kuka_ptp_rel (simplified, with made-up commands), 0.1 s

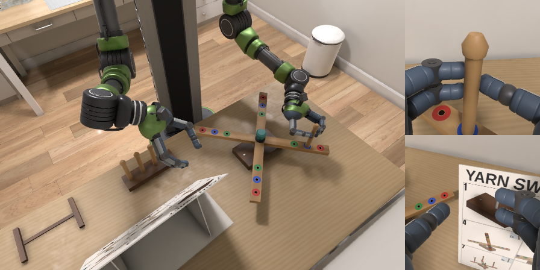R joints 10 21 97 68 -105 49, 662 -138 302, 64 51 -57, 62 -79 0, 47, tips 0 -33 146, 12 31 146, -12 32 147. L joints 21 -1 82 90 -58 -6, 642 291 141, 99 5 -10, 5 -100 -4, 8, tips 0 13 129, 12 -13 130, -12 -13 130. Torso joints 677. Base. Camera 1039 -211 874, -58 17 -80, 33 94 -4

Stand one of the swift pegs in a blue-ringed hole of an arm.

R: PTP_REL {A1 0.00, A2 -0.03, A3 0.06, A4 0.01, A5 -0.01, A6 0.01}
R: GRIP(47.0)
L: GRIP(8.5)
L: SET_thumb({thumb_x 0.0, thumb_y 3.1, thumb_z 1.0})
L: SET_index({index_x 0.0, index_y -3.0, index_z 1.0})
L: SET_middle({middle_x 0.0, middle_y -3.0, middle_z 1.0})
